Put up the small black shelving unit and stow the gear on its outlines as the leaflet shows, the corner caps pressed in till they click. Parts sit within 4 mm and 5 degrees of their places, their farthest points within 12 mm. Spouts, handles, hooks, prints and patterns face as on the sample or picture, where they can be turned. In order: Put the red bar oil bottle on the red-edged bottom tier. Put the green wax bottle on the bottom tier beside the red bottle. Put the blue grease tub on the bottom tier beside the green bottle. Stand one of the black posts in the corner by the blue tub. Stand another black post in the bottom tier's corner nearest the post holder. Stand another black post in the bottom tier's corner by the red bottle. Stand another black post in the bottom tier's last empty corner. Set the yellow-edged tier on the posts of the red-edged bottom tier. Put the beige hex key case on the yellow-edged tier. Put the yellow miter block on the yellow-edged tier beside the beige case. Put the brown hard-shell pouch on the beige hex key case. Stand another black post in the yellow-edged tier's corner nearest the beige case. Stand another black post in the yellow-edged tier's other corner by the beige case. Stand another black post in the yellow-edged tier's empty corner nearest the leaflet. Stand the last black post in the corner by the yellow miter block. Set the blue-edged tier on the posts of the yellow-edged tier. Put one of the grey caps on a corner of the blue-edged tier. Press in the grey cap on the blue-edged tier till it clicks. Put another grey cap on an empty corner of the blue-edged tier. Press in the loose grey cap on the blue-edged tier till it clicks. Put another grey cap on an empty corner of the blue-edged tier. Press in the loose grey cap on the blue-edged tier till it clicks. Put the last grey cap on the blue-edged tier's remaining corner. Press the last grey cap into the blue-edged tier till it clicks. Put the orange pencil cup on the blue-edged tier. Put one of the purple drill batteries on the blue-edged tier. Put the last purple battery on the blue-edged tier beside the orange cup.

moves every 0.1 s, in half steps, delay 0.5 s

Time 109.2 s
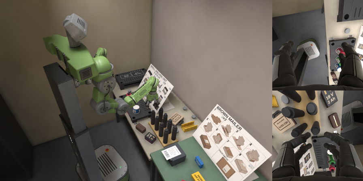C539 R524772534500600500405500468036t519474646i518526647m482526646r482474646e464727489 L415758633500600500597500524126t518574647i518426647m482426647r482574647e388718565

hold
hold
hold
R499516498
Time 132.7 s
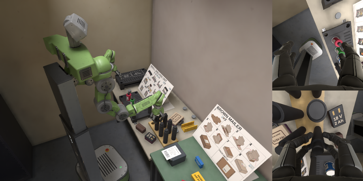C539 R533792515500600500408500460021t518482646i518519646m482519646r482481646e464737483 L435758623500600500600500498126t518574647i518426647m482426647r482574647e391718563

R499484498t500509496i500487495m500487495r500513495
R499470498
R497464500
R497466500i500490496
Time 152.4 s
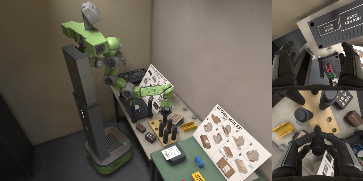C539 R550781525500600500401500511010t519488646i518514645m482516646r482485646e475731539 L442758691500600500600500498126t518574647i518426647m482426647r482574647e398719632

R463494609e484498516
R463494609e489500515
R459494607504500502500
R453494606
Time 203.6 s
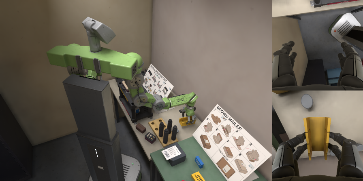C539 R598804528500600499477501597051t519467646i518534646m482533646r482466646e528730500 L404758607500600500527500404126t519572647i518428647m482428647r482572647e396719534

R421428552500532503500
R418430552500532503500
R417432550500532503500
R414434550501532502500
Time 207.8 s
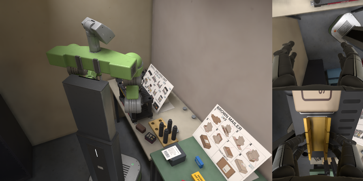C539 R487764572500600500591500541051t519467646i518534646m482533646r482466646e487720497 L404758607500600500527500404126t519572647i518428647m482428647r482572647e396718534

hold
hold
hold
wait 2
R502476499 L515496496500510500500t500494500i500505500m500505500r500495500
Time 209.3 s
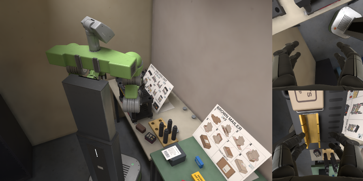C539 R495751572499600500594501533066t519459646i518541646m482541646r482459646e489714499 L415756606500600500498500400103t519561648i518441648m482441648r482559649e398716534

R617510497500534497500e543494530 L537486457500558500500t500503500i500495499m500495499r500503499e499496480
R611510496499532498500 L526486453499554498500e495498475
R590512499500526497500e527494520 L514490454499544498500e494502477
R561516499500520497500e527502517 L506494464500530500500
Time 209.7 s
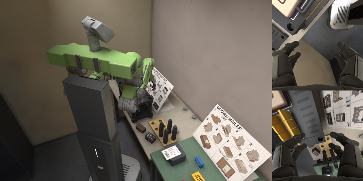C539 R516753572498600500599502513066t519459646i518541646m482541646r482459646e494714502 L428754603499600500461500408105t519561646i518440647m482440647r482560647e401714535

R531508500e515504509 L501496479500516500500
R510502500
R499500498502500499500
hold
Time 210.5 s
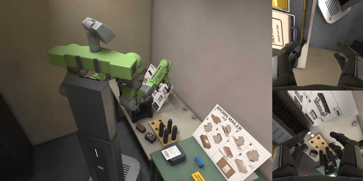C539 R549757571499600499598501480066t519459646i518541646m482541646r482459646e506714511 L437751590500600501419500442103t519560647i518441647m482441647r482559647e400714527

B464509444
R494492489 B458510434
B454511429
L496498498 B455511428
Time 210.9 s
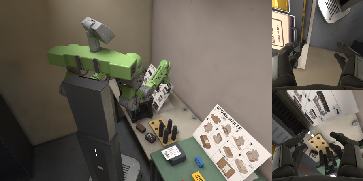C539 R550758569499600499598501478066t519459646i518541646m482541646r482459646e506714509 L438751590500600500418500443103t519560647i518441647m482441647r482559647e400714527

B458511433
B464509442
B472507456
B483504473
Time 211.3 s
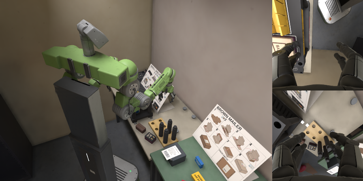C539 R553757535499600500593501463066t519459646i518541646m482541646r482459646e500714487 L446751574500600500410500457103t519560647i518440647m482440647r482559647e398714520

B494501487
B500497487
B503492474
B503487456
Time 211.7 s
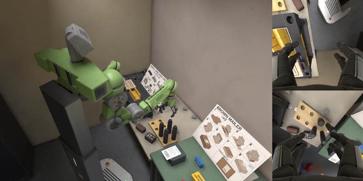C539 R550757499499600500584501446066t519459646i518541646m482541646r482459646e490714460 L452750557500600501403500474103t519560647i518441647m482440647r482559647e396714512

B503483442
B503480433
B503479428
B503480429
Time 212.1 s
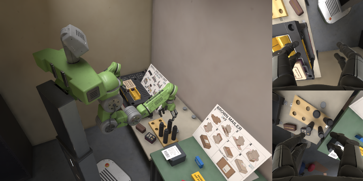C539 R550757490499600500582500442066t519459646i518541646m482541646r482459646e486714453 L455751553500600500402500479103t519560647i518441647m482440647r482559647e396714510

B503482434
B503484445
B502488459
B501493477
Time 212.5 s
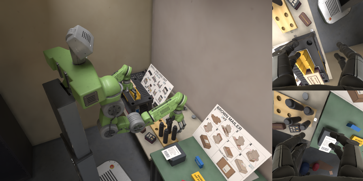C539 R560757462499600500571501429066t519459646i518541646m482541646r482459646e490714438 L477751540500600500400500496103t519560647i518441647m482440647r482559647e409714508

hold
hold
hold
hold
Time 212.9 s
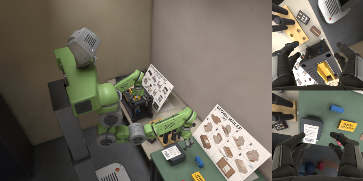C539 R565757431499600501557501418066t519459646i518541646m482541646r482459646e492714418 L497751522500600500401500514103t519560647i518440647m482440647r482559647e425714503

hold
hold
hold
hold
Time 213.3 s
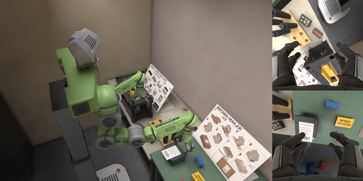C539 R565757426499600500555501416066t519459646i518541646m482541646r482459646e491714414 L499751519500600500401500516103t519560647i518440647m482440647r482559647e429714501

hold
hold
L498498501500508500500
L500498500500518500500
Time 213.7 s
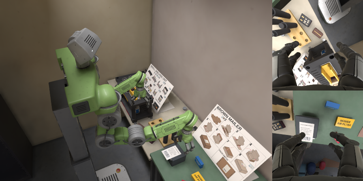C539 R565757426499600500555501416066t519459646i518541646m482541646r482459646e492714414 L499751520500600500401500516103t519560647i518440647m482440647r482559647e429714501

L499498498500528500500e504500502
L497498500500536500500
Re501498502 L497498500499540498500e503506500
L497500500499540498500
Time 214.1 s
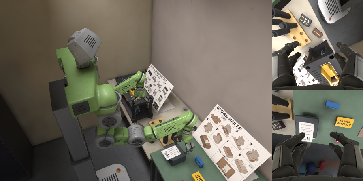C539 R565757426499600500555501416066t519459646i518541646m482541646r482459646e492714414 L499751520500600500401500517103t519560647i518440647m482440647r482559647e429714501

L497500500500540500500
L497500500500540500500
L498504501500540500500
L498516501500536500500
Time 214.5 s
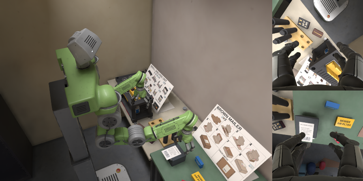C539 R565757426499600500555501416066t519459646i518541646m482541646r482459646e492714414 L499750519500600500407500537103t519560647i518440647m482440647r482559647e429714501

L496552501500522500500
L497592500
L497614500
L497618500502500499500
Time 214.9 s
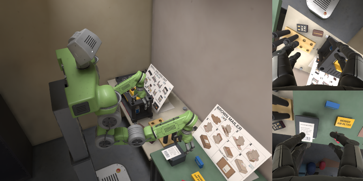C539 R565757426499600500555501416066t519459646i518541646m482541646r482459646e491714414 L499751519500600500422500562103t519560647i518440647m482440647r482559647e429714501

L497620500
L497618500
L497616500
L497612500
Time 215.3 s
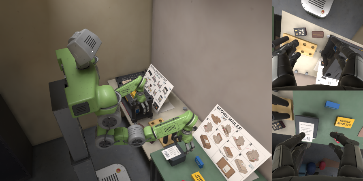C539 R565757426499600500555501416066t519459646i518541646m482541646r482459646e492714414 L499764520500600499431500572103t519560647i518440647m482440646r482559647e428720501

L497594500
L497570500
L498544501
L498526501
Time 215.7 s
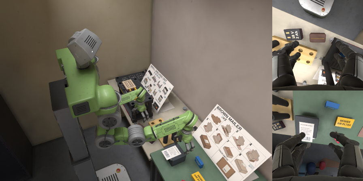C539 R565757426499600500555501416066t519459646i518541646m482541646r482459646e491714414 L499789520499600500431500572103t519560647i518440647m482440646r482559647e425733500

L497512500
hold
hold
L499512498
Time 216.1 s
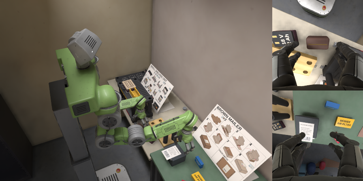C539 R565757426499600500555501416066t519459646i518541646m482541646r482459646e491714414 L499806520500600500431500572103t519560647i518440647m482440646r482559647e425739500

L500528500
L500540500500498500500
L500542500t500496500i500503500m500503500r500497500
L497540500t500494500i500505500m500505500r500495500
L497534500i500505500m500505500r500495500
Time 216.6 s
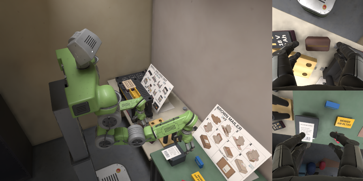C539 R565757426499600500555501416066t519459646i518541646m482541646r482459646e491714414 L499809520500600500431500572103t519560647i518440647m482440646r482559647e424739500

L497518500i500505500m500505500r500495500
L499506498i500505500m500505500r500495500
Lt500499500i500505500m500505500r500495500
Lt500498500i500506500m500506500r500495500
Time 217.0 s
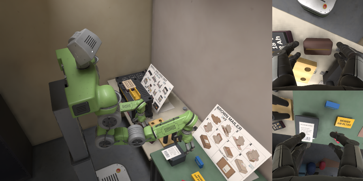C539 R565757426499600500555501416066t519459646i518541646m482541646r482459646e491714414 L499816520500600500430500572102t519559647i518441646m482441646r482559647e426741500

Lt500497500i500506500m500501500r500499500
Lt500496499i500500501
Lt500497500i500506500m500507500r500493500
L498496501t500492500i500515500m500516500r500484500
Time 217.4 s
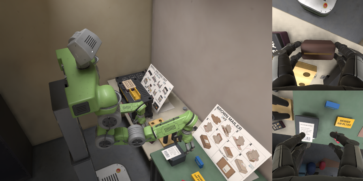C539 R565757426499600500555501416066t519459646i518541646m482541646r482459646e491714414 L499821520500600500430500572091t519554647i518447646m482447646r482553646e426742501

L498484501t500486500i500525498m500524499r500476499
L497470500t500485500m500524499r500476499
L499462498
L500464500i500522498m500522498
L498476501r500476499
hold
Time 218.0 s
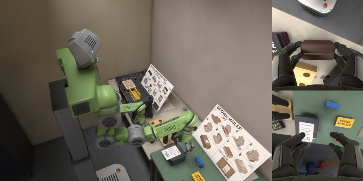C539 R565757426499600500555501416066t519459646i518541646m482541646r482459646e491714414 L499821520500600500430500572086t519552646i518450646m482450646r482551646e426742501

hold
hold
hold
L504476502
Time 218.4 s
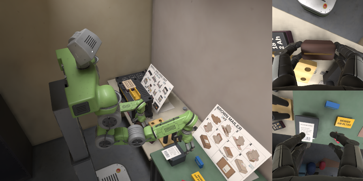C539 R565757426499600500555501416066t519459646i518541646m482541646r482459646e491714414 L499814520500600500430500572084t519552647i518451647m482451647r482551646e425741500

L511450504500502500500
L518420509
L520400512500504500500
L524388516500504500500
L525384518500504500500
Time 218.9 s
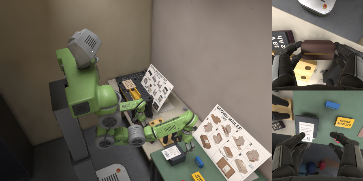C539 R565757426499600500555501416066t519459646i518541646m482541646r482459646e491714414 L499813520500600500430500572084t519552647i518451647m482451646r482551646e425741500

L523384522500504500500
L520386527500504500500
L515390540500504500500
L508392550500504500500
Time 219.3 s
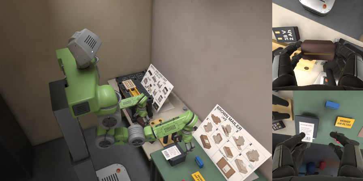C539 R565757426499600500555501416066t519459646i518541646m482541646r482459646e491714414 L502799521500600500431500573084t519552647i518451647m482451646r482551646e427738501

L504398561500506500500
L498406569500506500500
Re501502502 L482426582500508500500e516432528
L464450595501510502500
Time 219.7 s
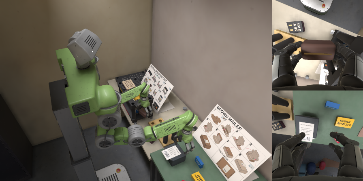C539 R565757426499600500555501416066t519459646i518541646m482541646r482459646e491714414 L508776526501600500434501575084t519552647i518451647m482451646r482551646e435730504

L449472602501510502500
L443484604502512499500e498492535
L439488602502512499500e498500538
L438492601503512500500e499496540
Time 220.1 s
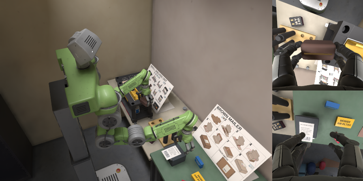C539 R565757426499600500555501416066t519459646i518541646m482541646r482459646e491714414 L509755538502600500436501577084t519552647i518451647m482451646r482551646e441718508

L438494601501512502500e499486543
Re501500502 L438496601501512502500e497484544
L437498599503512500500e495486548
L437500599503512500500
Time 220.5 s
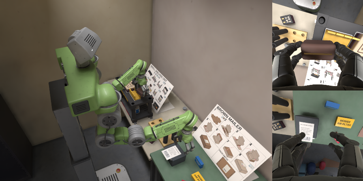C539 R565757426499600500555501416066t519459646i518541646m482541646r482459646e491714414 L501748558502600499442501582084t519552647i518451647m482451646r482551646e441710515

L438504598503512500500
L444508593503512500500
L460520567503510500500
L477530538
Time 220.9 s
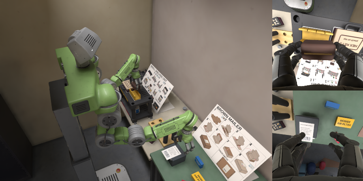C539 R565757427499600500555501416066t519459646i518541646m482541646r482459646e491714414 L488747579501600499450502586084t519552647i518451647m482451646r482551646e440708524

L490528513
L497518500
L499508496
L499504496
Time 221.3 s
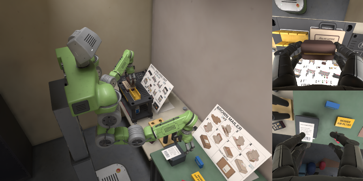C539 R565757427499600500555501416066t519459646i518541646m482541646r482459646e491714414 L476748600502600499457501590084t519552647i518451647m482451646r482551646e439705535

hold
L499500498
hold
hold
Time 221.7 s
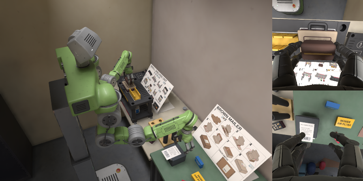C539 R565757427499600500555501416066t519459646i518541646m482541646r482459646e491714414 L473753605501600500459501591084t519552647i518451647m482451646r482551646e439708538

hold
hold
L499496496
L501496494
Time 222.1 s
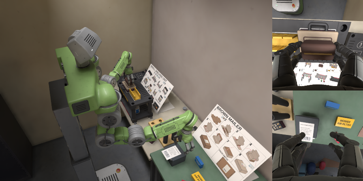C539 R565757427499600500555501416066t519459646i518541646m482541646r482459646e492714414 L473754605501600500459500591084t519552647i518451647m482451646r482551646e439709537

hold
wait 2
L497504497
L496510495
L496512495
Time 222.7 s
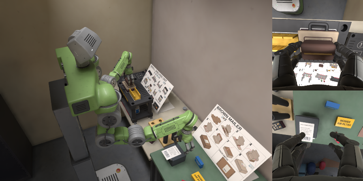C539 R565757427499600500555501416066t519459646i518541646m482541646r482459646e491714414 L473754605501600500459500591084t519552647i518451647m482451646r482551646e439709537

L497508497t500489500i500517499m500517499r500481500
L499504498t500496500i500506500m500506500r500494500
Lt500501500i500499500m500499500r500501500
Lt500501500i500499500m500499500r500501500
L499498498502500499500t500502500i500498500m500498500r500502500
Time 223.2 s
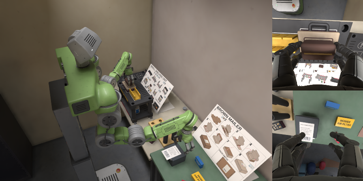C539 R565757427499600500555501416066t519459646i518541646m482541646r482459646e492714414 L473756604501600500459500591084t519552647i518451647m482451646r482551646e439709537

Lt500502500i500498500m500498500r500502500
Lt500505500i500494500m500494500r500505500
Li500493500m500493500r500505500
Lm500495500r500503500
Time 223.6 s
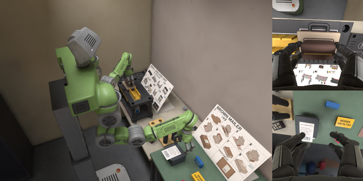C539 R565757427499600500555501416066t519459646i518541646m482541646r482459646e492714414 L473757604501600500459500591086t519553646i518450646m482450646r482552646e438710537

hold
hold
hold
hold
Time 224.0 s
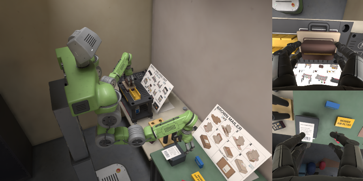C539 R565757427499600500555501416066t519459646i518541646m482541646r482459646e492714414 L473757604502600501459500591095t519557647i518446647m482445647r482556646e438711536

hold
L499476498
L502452496
L521430488500508500500
L545430476500518500500t500494500i500503500m500503500r500497500
L572460461501530502500t500488500i500509500m500509500r500491500
L588500446500536503500t500486500i500512500m500512500r500487500
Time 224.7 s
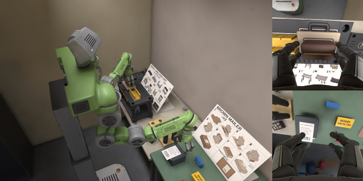C539 R565757427499600500555501416066t519459646i518541646m482541646r482459646e492714414 L473757604502600501459500591100t519559647i518442647m482442647r482558646e438711536

L588524430498540501500t500492500i500512500m500512500r500487500
L579526419500542500500t500496500i500512500m500512500r500487500
L567528408500542500500t500498500i500512500m500512500r500488500
L559526402500540500500t500496500i500512500m500512500r500488500
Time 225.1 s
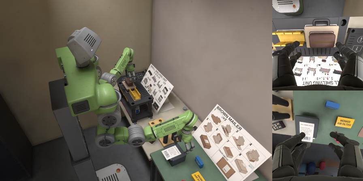C539 R565757427499600500555501416066t519459646i518541646m482541646r482459646e492714414 L479743602502600501467499594096t519555647i518443647m482444647r482557646e441704537

L554526399499540498500t500493500i500512500m500512500r500488500
L551526398499540498500t500490500i500510500m500506500r500495500
L549526400500540500500t500488500i500505500m500505500r500495500
L549526400500540500500t500492500i500501500m500501500r500499500
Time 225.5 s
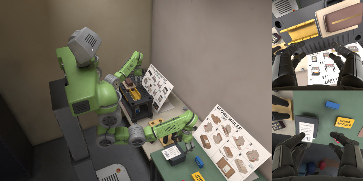C539 R565757427499600500555501416066t519459646i518541646m482541646r482459646e492714414 L497748587500600501495499600070t519544647i518458647m482459647r482541646e447705531

L548526398497540500500t500497500i500507499m500509499r500492499
L550528397497540500500t500498500i500502500m500502500r500498500
L548526398500540500500t500497499i500503499m500503499r500497499
L548526398500538500500t500490498i500510498m500509498r500491498
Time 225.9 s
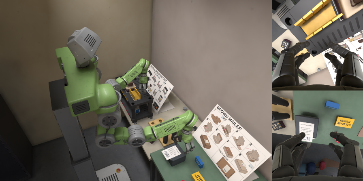C539 R565757426499600500555501416066t519459646i518541646m482541646r482459646e491714414 L508754566501600501524499597047t519535647i518472647m482470647r482530646e448709521

L548526398499538498500t500499500i500500501m500501500r500499500
L548526398497540500500t500501501i500496501m500497501r500503501
L548526398497540500500t500503501
L549524400499540498500
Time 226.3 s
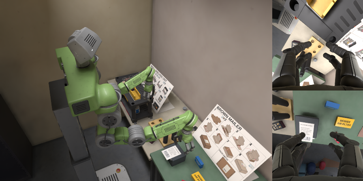C539 R565757426499600500555501416066t519459646i518541646m482541646r482459646e492714414 L517759548500600501547499588038t519530647i518476646m482475646r482525646e449712514

L548526401499538498500
L546524405499536498500
L536522421499530498500
L527518444499522498500
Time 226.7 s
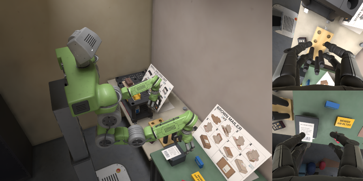C539 R565757426499600500555501416066t519459646i518541646m482541646r482459646e491714414 L529765524499600501573500569034t519526646i518476647m482476646r482524646e454715507

L514516470499512498500
L504514492
L496510501
hold
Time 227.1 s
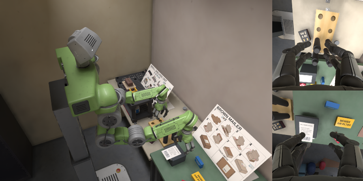C539 R565757426499600500555501416066t519459646i518541646m482541646r482459646e491714414 L538771504499600501588500547036t519526647i518474647m482474647r482526646e461716501

hold
L498498501
L498502501
L497516503
